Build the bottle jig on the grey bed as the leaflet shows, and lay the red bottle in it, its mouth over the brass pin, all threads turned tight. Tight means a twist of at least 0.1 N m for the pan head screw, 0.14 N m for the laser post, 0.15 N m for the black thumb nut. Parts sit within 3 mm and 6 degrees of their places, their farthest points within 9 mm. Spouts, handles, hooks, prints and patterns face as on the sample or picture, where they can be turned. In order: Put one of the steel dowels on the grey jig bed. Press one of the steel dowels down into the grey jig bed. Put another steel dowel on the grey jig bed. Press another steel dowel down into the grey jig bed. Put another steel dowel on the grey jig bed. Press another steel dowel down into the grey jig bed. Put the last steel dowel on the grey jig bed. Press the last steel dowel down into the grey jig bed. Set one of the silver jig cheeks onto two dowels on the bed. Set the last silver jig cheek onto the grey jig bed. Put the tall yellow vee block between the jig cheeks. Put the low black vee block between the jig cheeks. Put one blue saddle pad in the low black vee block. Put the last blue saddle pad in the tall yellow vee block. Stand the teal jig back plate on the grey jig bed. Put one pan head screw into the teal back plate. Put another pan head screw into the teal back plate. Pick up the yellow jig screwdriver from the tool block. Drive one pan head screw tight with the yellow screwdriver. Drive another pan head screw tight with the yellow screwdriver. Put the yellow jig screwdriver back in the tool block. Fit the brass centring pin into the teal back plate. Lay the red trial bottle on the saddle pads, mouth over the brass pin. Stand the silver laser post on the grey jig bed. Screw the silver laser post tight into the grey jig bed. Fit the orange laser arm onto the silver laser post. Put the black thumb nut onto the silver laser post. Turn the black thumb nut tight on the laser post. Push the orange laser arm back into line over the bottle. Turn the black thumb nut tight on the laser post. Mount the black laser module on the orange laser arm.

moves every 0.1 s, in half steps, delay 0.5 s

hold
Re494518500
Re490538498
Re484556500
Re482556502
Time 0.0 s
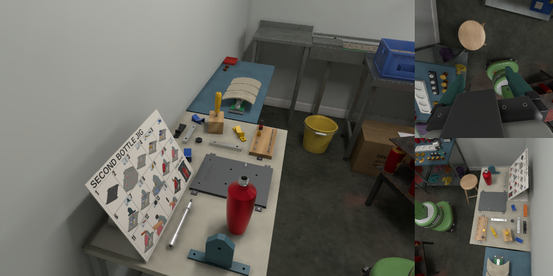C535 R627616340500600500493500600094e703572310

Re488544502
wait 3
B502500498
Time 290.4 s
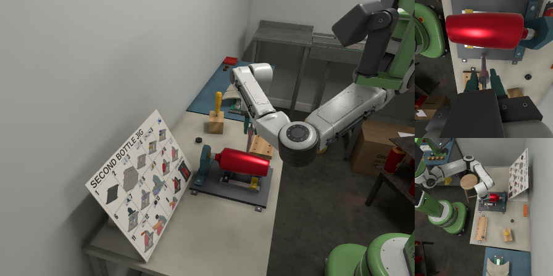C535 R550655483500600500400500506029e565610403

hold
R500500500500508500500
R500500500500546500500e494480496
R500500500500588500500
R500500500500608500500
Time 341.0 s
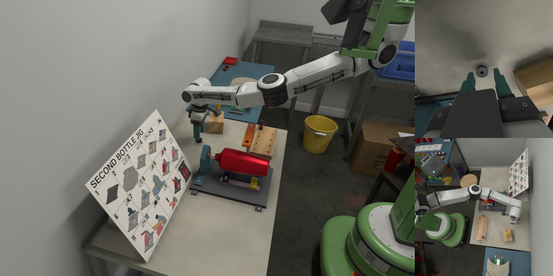C535 R501691528500600500531500595044e563608480

hold
hold
hold
R502498498
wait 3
R500512496
R500526492
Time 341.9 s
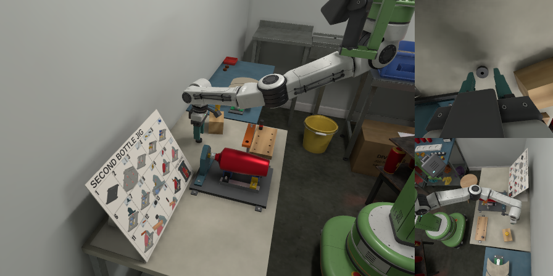C535 R501691528500600500531500595044e564609480

R502534492
R500532498500498500500
R500520500
hold
hold
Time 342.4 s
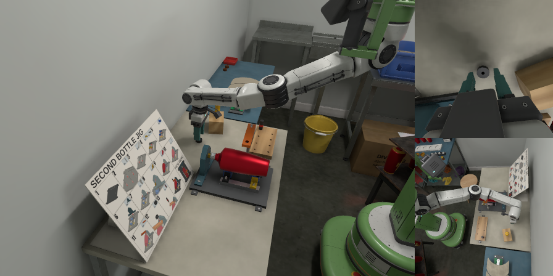C535 R501693527500600500531500595044e564609479

R500498500500500500460
R500498500500500500460
R500498500500500500460
hold
R500500500500500500465
hold
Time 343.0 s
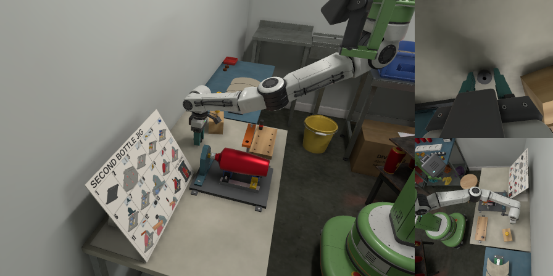C535 R501698527500600500530500595044e565612481

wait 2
R502474500
R504446498500498500500
R512422488500490500500e495462450
R523414479500480498500e500458438
R531406471500472498500e508458428
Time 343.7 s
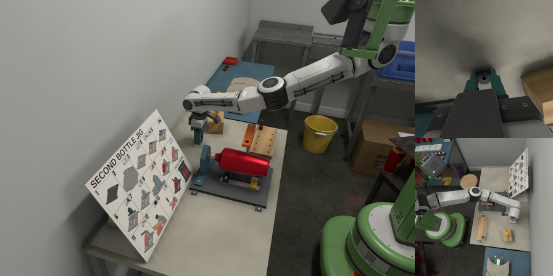C535 R501698527500600500530500595030e565612481

R537400467500466498500e512460428
R539396465500464500500e516458428
R539396465500464500500e516454434
R539398465500464498500e518454440
R539398463500464498500e519454444
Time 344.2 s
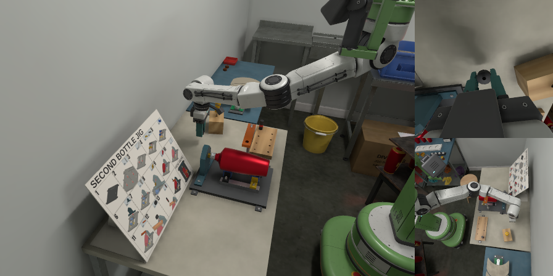C535 R503684524500600500523500597030e564606472

R543402459500464498500
R549410455500464498500
R561434444500462498500
R574458432500460500500e558488423
R582480426500462500500e570500420
